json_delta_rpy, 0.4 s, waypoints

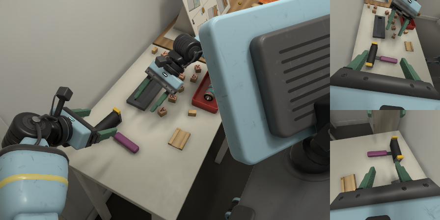R 577 -80 105, 25 71 -66, 96 -10 26, 56. L 620 81 150, -7 -77 -64, -100 9 0, 90. Base. Camera 289 324 705, 29 -54 -79, -85 -52 5

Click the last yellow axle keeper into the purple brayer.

{"done": true}
